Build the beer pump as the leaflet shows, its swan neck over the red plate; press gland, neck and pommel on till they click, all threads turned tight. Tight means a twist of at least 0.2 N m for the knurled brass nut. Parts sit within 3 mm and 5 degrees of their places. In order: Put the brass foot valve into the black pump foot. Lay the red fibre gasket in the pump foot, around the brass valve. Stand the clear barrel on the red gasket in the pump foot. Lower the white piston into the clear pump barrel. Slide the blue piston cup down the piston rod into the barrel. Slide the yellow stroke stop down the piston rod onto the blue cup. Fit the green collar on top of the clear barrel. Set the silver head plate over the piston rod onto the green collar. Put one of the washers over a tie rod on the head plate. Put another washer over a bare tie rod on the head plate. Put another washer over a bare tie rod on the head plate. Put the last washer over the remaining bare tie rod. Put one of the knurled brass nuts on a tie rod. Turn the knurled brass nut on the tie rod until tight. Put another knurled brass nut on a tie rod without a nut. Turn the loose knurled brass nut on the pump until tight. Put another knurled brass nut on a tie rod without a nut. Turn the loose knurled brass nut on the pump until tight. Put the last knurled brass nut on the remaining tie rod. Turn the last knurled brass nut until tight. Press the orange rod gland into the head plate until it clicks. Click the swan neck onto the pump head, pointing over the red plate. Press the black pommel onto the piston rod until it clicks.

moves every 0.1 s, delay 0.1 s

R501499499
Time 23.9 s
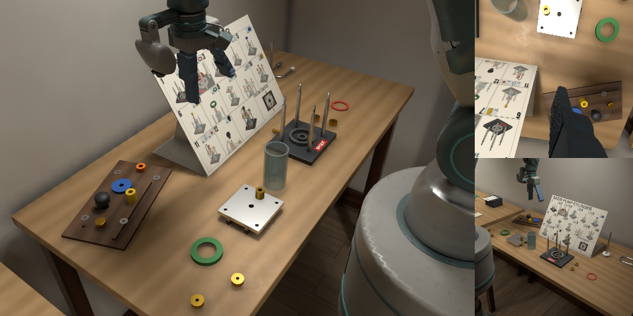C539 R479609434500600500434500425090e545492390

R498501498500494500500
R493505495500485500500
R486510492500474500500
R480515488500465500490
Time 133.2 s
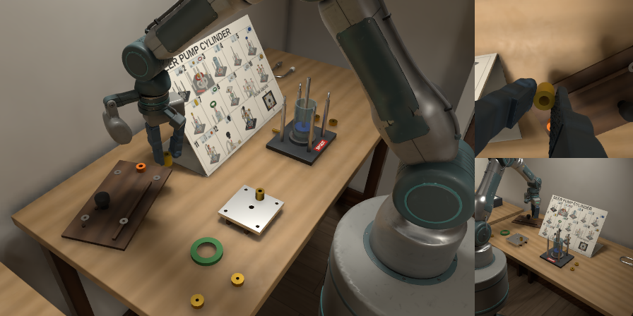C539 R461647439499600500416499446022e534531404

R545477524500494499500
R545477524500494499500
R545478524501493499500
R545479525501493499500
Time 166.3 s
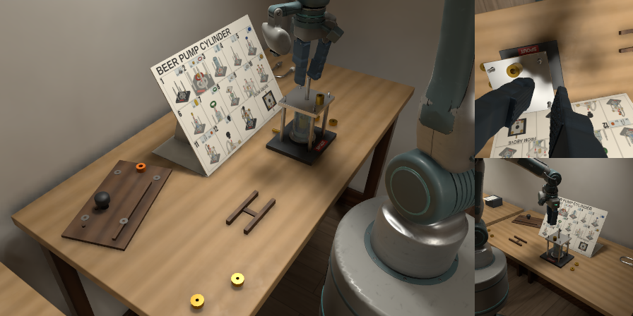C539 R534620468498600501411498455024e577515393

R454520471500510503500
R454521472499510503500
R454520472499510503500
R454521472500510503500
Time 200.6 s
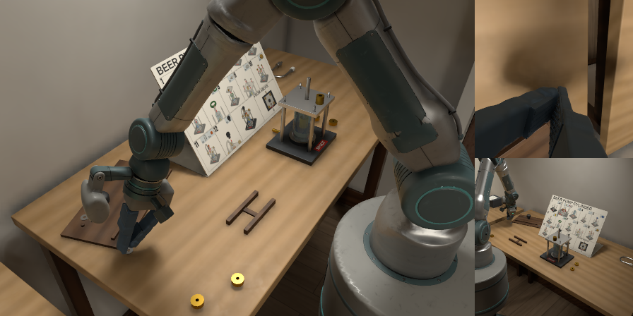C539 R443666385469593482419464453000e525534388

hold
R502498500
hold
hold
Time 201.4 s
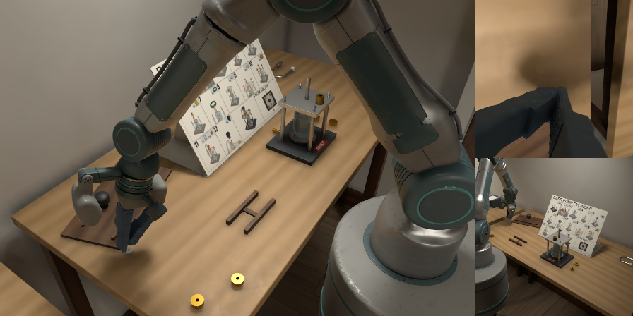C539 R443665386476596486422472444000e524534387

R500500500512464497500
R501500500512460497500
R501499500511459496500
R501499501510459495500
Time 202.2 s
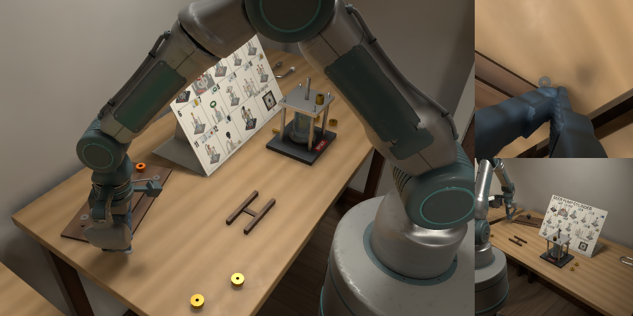C539 R442666386497600499519500402002e516540383

R501499500504458491500
R500500500503459490500
R500499501502459490500
R501500501500460490500
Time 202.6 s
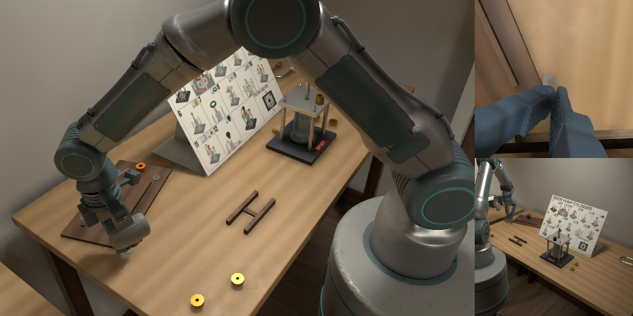C539 R442666386509599507572498430002e511545380

R501501500499462490500
R500502500499468491500
R500502500499476493500
R501501500499487496500
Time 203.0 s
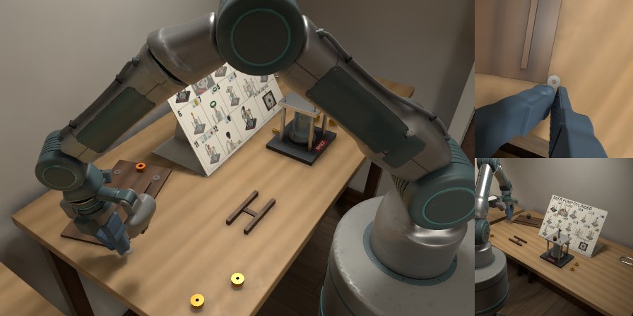C539 R442667386517598512594487470002e508548379

hold
hold
R503501506
R504504513
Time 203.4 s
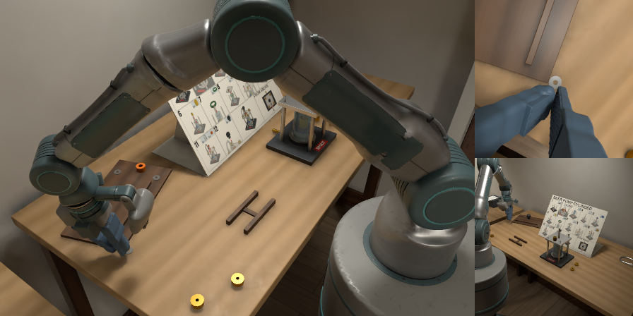C539 R442668386519597513597483481002e507550379

R504506517
R504506515501501500500
R504507510
R503506505
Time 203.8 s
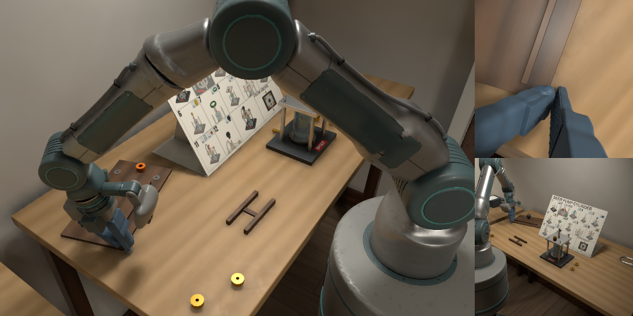C539 R443671392520597514597483480002e506551382

R501503502
R501500500
hold
hold
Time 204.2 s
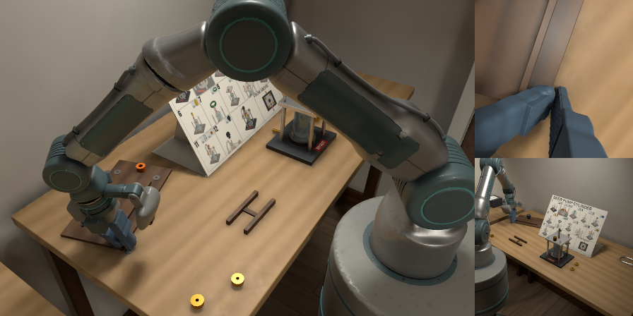C539 R443672393520597514597483480002e506551382

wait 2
R501499500
R501500499
R499500492
R497500483
R496500477
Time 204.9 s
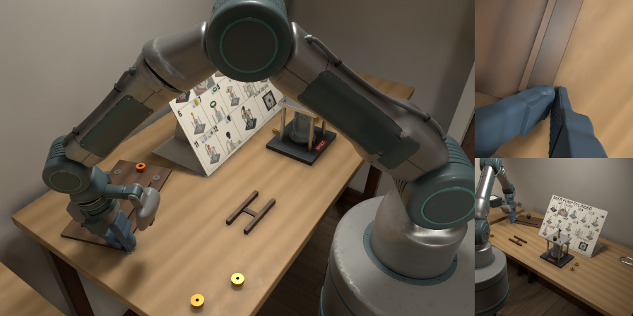C539 R443672391520597514597483480002e505552380

R495500476
R495500476
R496501476
R496500478
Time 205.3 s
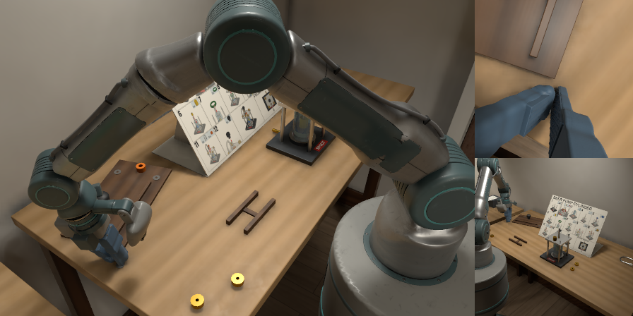C539 R440672381520597514597483480002e504554375

R497500480
R499500488
hold
R501500500
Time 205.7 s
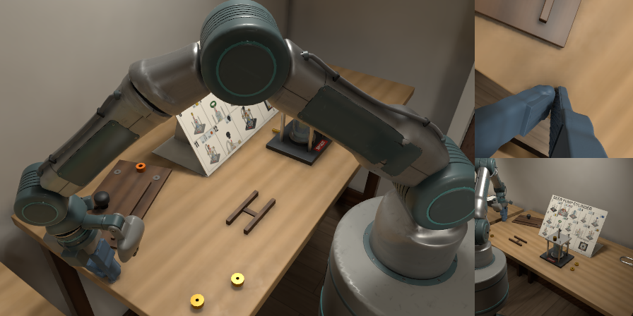C539 R439672374520597514597483480002e503554372

hold
hold
R500500499
R499500498
R499500497
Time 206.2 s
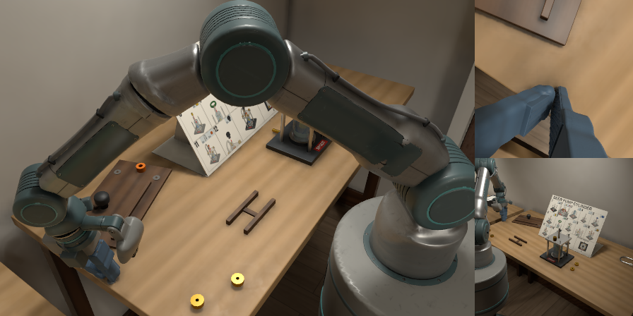C539 R438672374520597514597483480002e503555372

R499500497
R499499497
R499499497
R499499498
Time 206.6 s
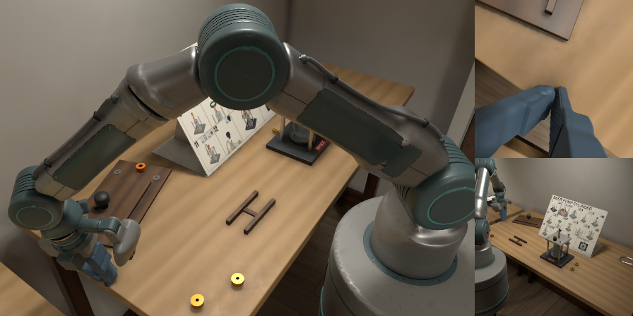C539 R437672372520597514597483480002e503556371

hold
hold
hold
R501494500
R502490501500499500500
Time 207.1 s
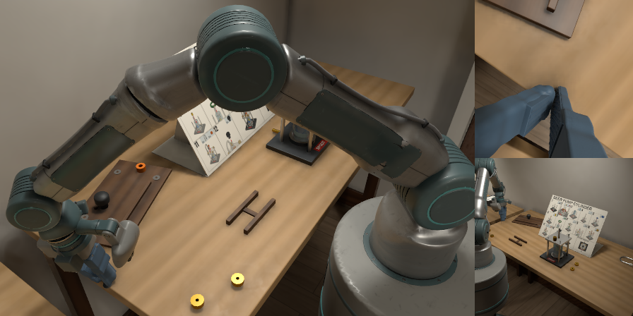C539 R437672372520597514597483480002e503556371

R503486500502492497500
R505485500505484492511
R507484497507475487500
R508485497508469483523
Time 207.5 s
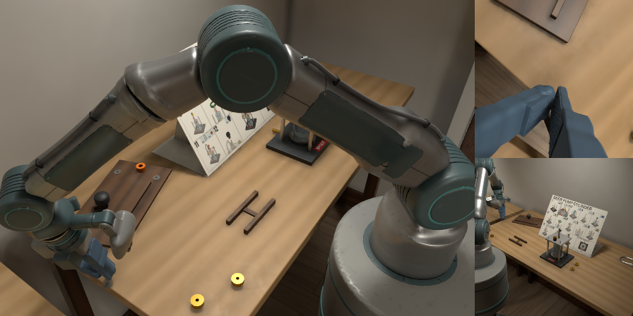C539 R439666372526594524596474500013e503556368

R509486497508466479500
R509489497507467476509
R509491497506468473500
R509494497505470472500
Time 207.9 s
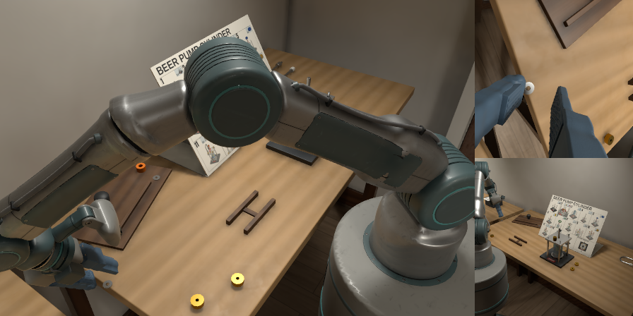C539 R442662370537579548573443538034e499565359

R508498497504476474500
R507503498503481479500
R505511499502488486500
R504516500502494492500
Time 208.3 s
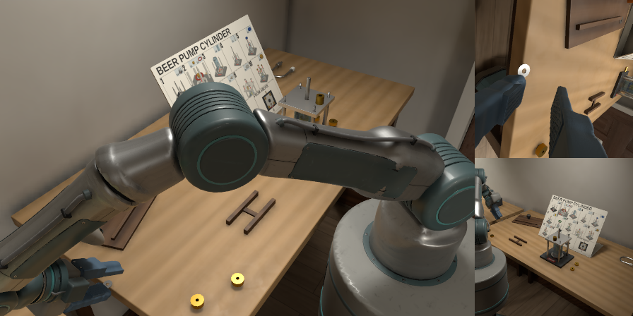C539 R444664369543564563539423551034e495575352

R503513500501498497500
hold
hold
R501498500500500500500
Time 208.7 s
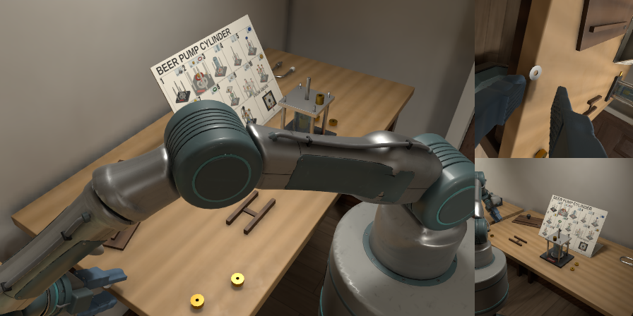C539 R444667369544562564536422551034e494578352

hold
hold
R494503503
R487507506
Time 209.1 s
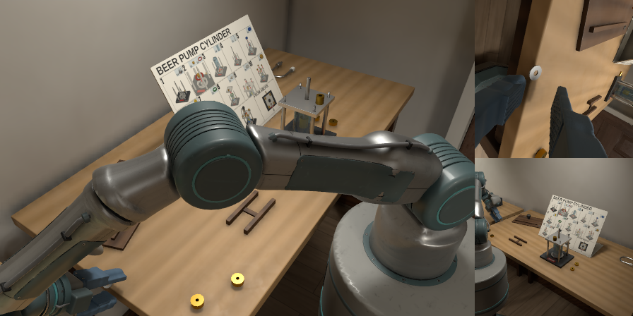C539 R443668369544562565535422551034e493580352

R487511506
R492511504
R497506502
hold
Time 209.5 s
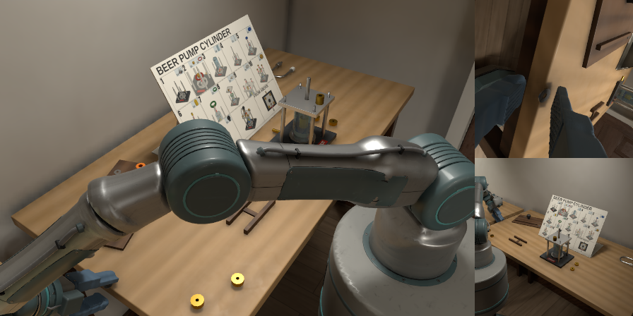C539 R439672371545562564535422551034e491587353

hold
R502499500
hold
hold
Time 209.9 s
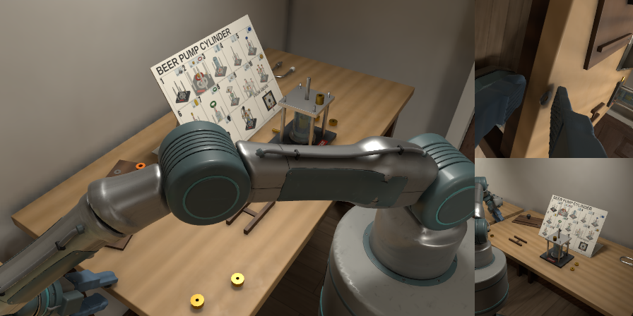C539 R439672371544562564535422551034e491587353

R501499500
R501500500
R501502500
R502502500
R502502501
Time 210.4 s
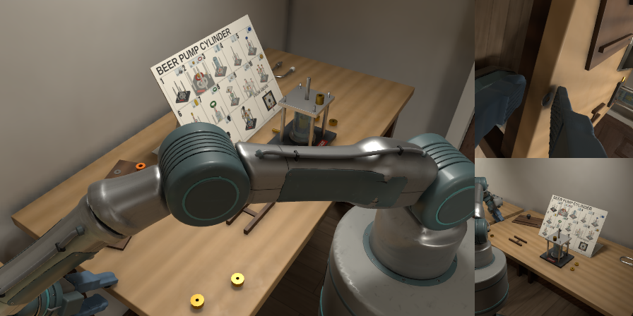C539 R438673371544562565535422551034e490588353

R502498500
hold
hold
hold
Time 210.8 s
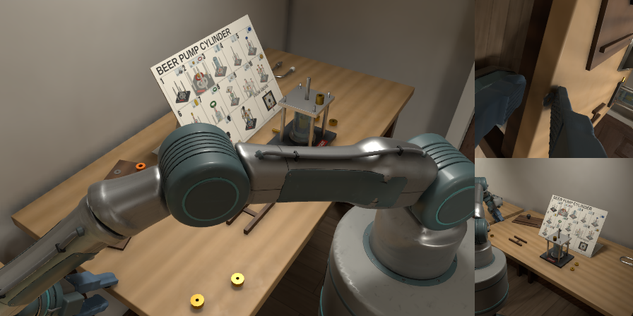C539 R439673371544562564535422551034e490588352

hold
hold
R501500501500500500488
R501500501500500500479
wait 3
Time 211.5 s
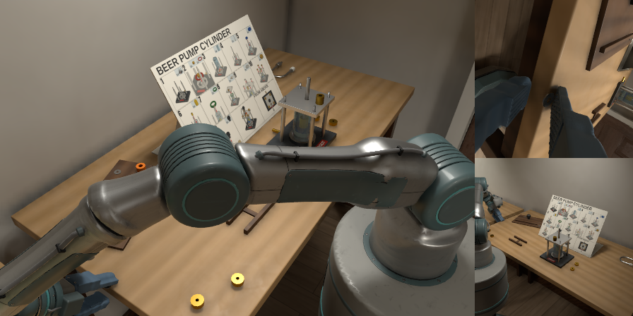C539 R439673371544562565535422551013e490588353

R502500500499500501500
R502500501497500502500
R502500500494500504500
R502500500493500505500
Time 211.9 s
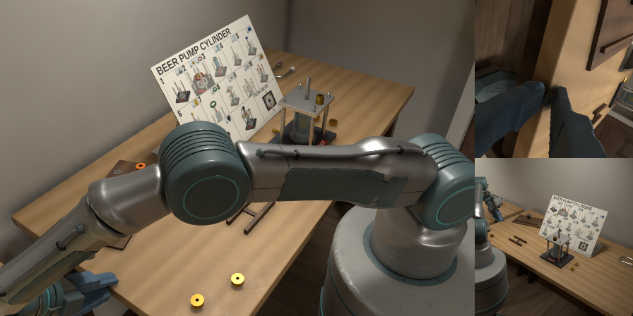C539 R439673371543565563537424553013e491584354

R502500500493500505500
R502500500493500505500
R502500500493500505500
R502500500493500504500
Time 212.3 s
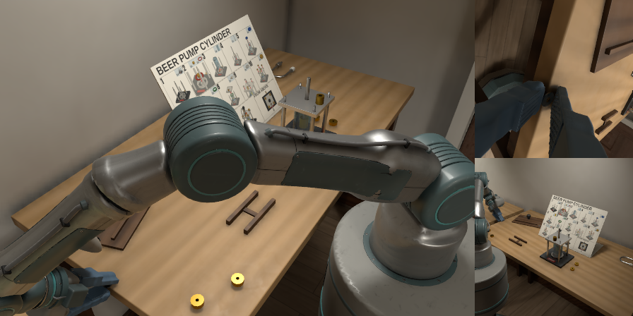C539 R439673371538574556542433561013e494576356

R502500500494500504500
R502500500494500505500
R502500500494500505500
R502500500496501503500
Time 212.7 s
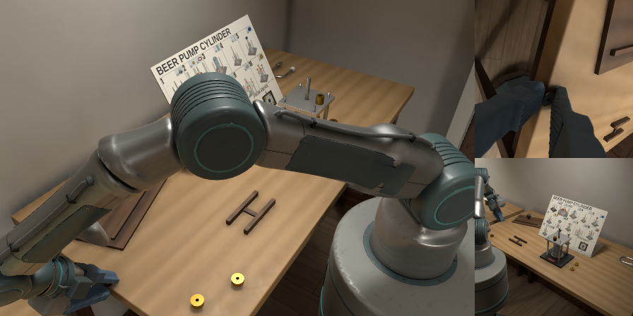C539 R439673371533581549546441567013e496569359

hold
hold
hold
R501500500500500500487
hold
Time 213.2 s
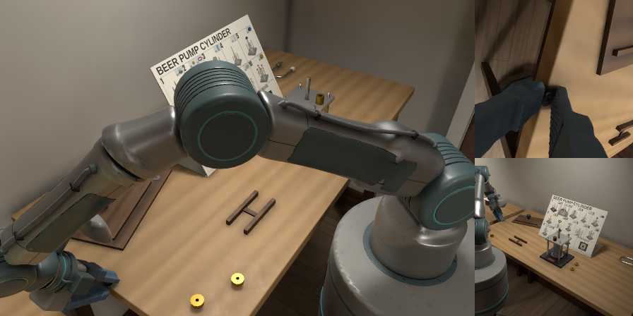C539 R439673371532583547547444568013e496569359

hold
hold
hold
hold
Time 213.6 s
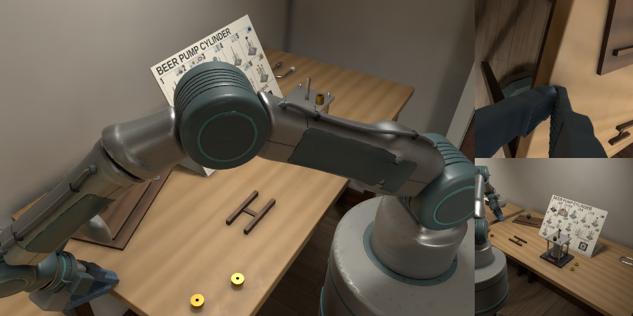C539 R439673371532582547547443568000e496569359

hold
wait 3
R501489502499500501500
R500480505498501502500
R496476514496505505500
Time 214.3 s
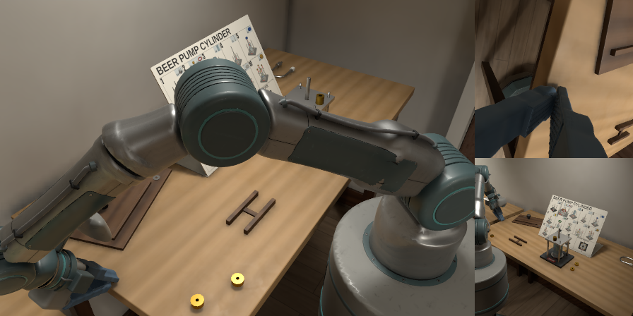C539 R438670372531584545548445568000e498566360

R492482524494509508500
R488489536491514511500
R484494543489517514500
R483497545487519514500
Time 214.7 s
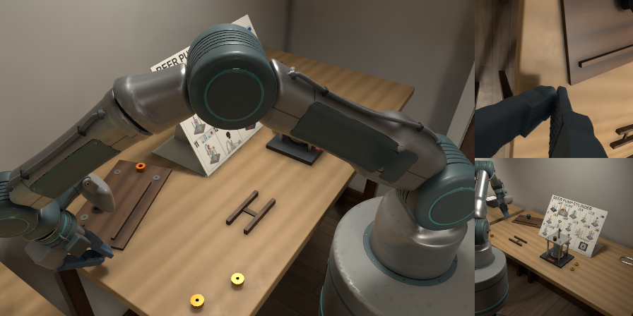C539 R433665385525592529567462563000e500559373

R484498543487518513500
R487500535490515510500
R491501525493511507500
R496501513496506504500
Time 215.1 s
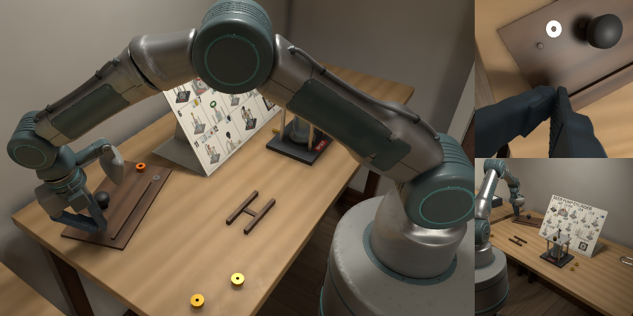C539 R427665400516598510584481551000e501558387

hold
hold
hold
hold
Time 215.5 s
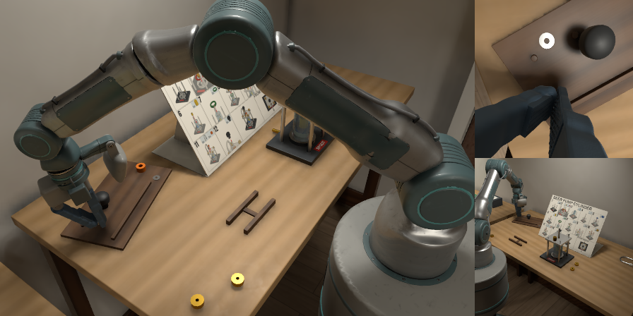C539 R426665401514599508585484549000e501557388

hold
R501505500
R501512500
R501513500
R501508500500500500510
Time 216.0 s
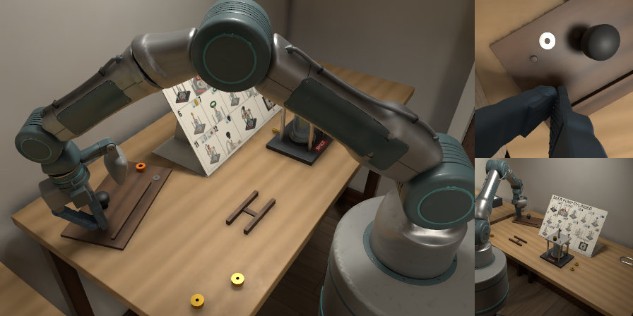C539 R426669401515599508585483549000e500560388

R501503500500500500507
R501501500
hold
R502498500500500500505
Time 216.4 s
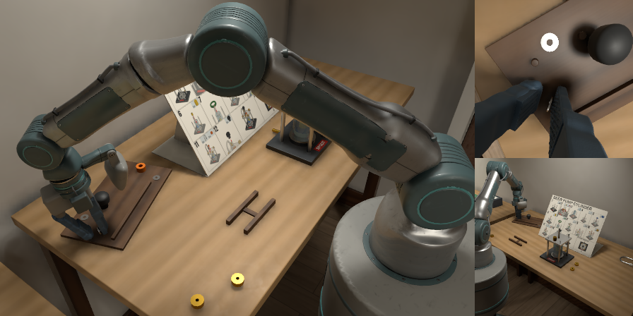C539 R426671401515599508585483549013e499560388

hold
hold
hold
R501498500
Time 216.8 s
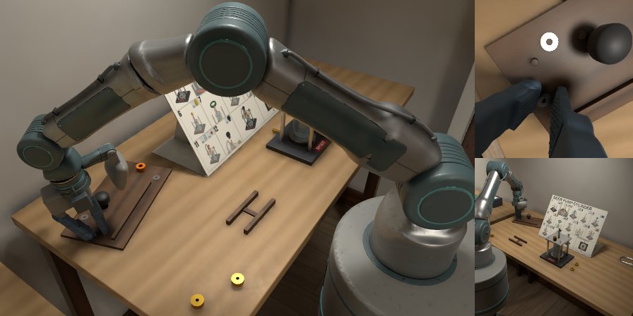C539 R426671401515599508585483549018e499560388

R500495499
R499491499
R498489498
R497488498500500501503
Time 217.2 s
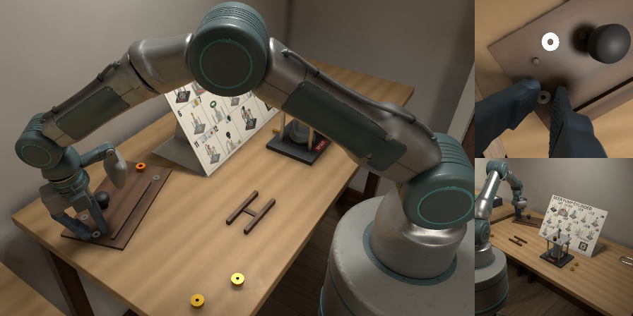C539 R426669401515599508585483549018e500560388

R499486499
R501485500
R501489500
hold
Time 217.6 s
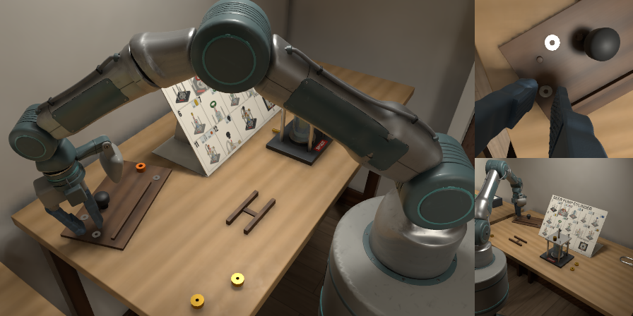C539 R425664401514599508585484549021e501558387

hold
hold
R502498500
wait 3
R501500494496502498489
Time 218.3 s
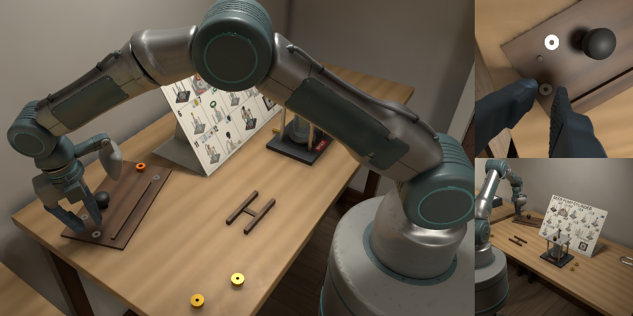C539 R425663400514599508585484549021e501558387

R502502488491504495486
R502504486489505494500
R502504488490505495500
R501501492494504497500
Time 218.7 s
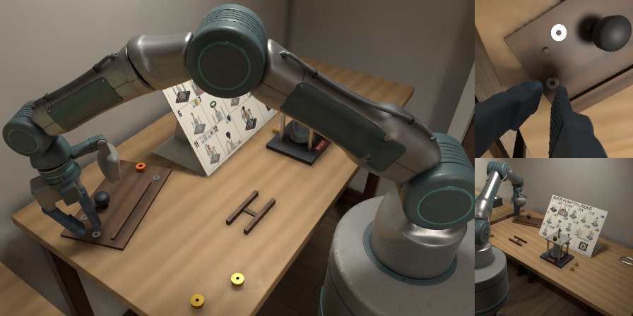C539 R425665396521598496587483546004e498563389

R502500497
hold
hold
R501498500
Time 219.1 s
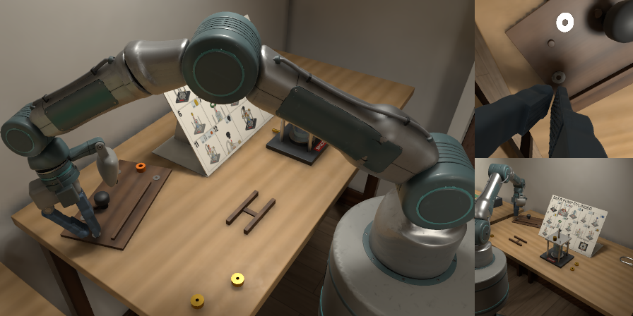C539 R425666394523597492588483545004e497564390

hold
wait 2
R501491500500500500540
R501485500500500500540
R502487500500500501540
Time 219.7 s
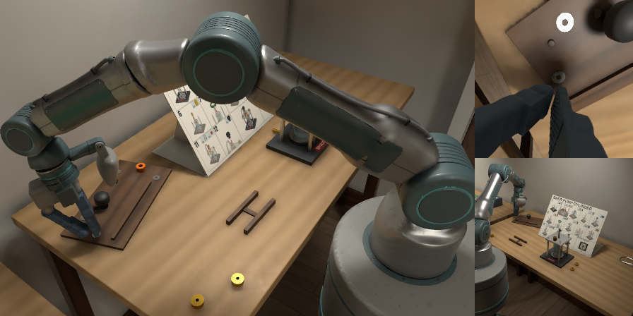C539 R425665394523597492588483545004e497564390

R502495500500500500540
hold
hold
hold
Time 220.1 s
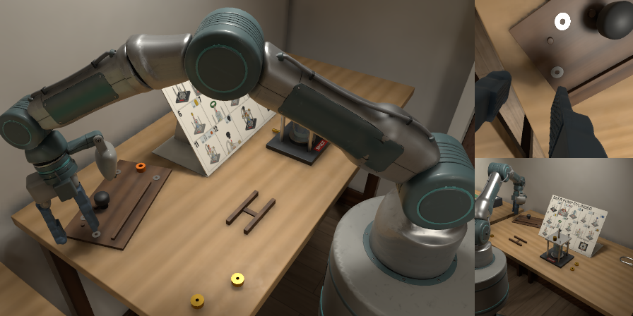C539 R425662394523597492588483545049e498563390

hold
hold
R502505501500500501478
R502511502500500501460
R502515502500500500460
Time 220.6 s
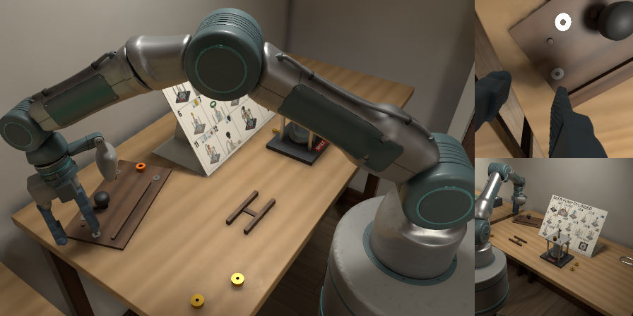C539 R425664395522597492588484545042e498563390

R501514502500500500465
R501511501
R501507501
R501503500
